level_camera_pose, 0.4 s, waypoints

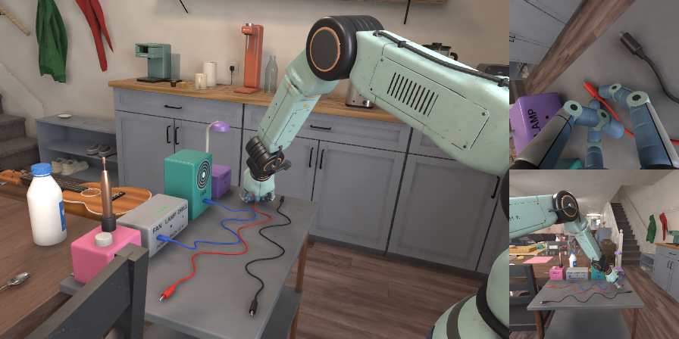R 33 450 1034, -4 74 67, 5 67 -74, 24, tips 0 28 102, 14 8 146, -14 8 147. Base. Camera 471, 2 34 94, 100 -6 0
R508613508496574567505567426024t500500500i500500500m500500500 B500500500

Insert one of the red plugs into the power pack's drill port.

R508613509496574567505567426024i500500501m500501500
